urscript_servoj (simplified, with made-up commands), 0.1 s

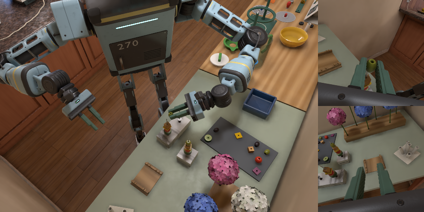R joints 52 77 -36 138 -120 47 28, 449 -243 291, 67 46 -58, 57 -82 0, 24. L joints 79 45 -81 100 140 -43 98, 436 41 200, -12 -94 -31, -99 13 0, 18. Torso joints 476. Base. Camera 941 -107 972, -59 11 -80, 28 96 -7
right: servoj([0.9020, 1.3362, -0.6213, 2.4049, -2.1010, 0.8255, 0.4910])
right: rq_move(200)
left: servoj([1.3749, 0.7912, -1.4184, 1.7466, 2.4442, -0.7445, 1.7150])
left: rq_move(214)
set_torso([0.476])
set_base([0.000, 0.000, 0.0000])

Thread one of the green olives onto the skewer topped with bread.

left: servoj([1.3759, 0.7591, -1.4302, 1.7484, 2.4214, -0.7115, 1.7365])
left: rq_move(219)
set_base([0.000, 0.000, 0.0002])
